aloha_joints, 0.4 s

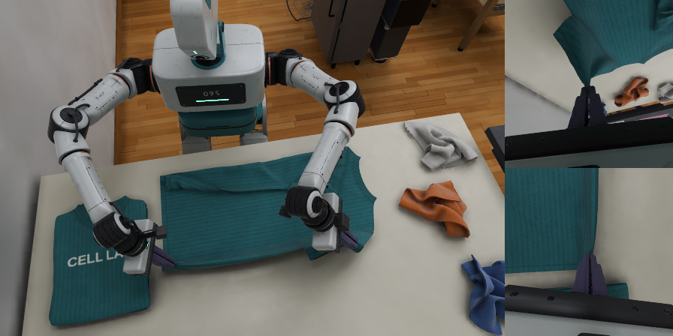R joints 117 22 -123 61 -46 73 -59, 606 -141 876, 8 27 -96, 100 -8 6, 2. L joints 121 23 -119 60 -91 102 -76, 605 349 975, 13 55 -82, -97 22 0, 4. Torso joints 197. Base. Camera 837 98 1871, -46 1 -89, 6 100 -2
[2.119, 0.393, -2.073, 1.045, -1.594, 1.772, -1.334, 0.03, 2.040, 0.386, -2.155, 1.061, -0.799, 1.272, -1.026, 0.02, 0.197, 0.000, 0.000, 0.000]

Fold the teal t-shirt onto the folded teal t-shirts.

[2.207, 0.498, -2.042, 1.258, -1.542, 1.851, -1.090, 0.04, 2.132, 0.471, -2.178, 1.298, -0.883, 1.158, -0.974, 0.00, 0.197, 0.000, 0.000, 0.000]
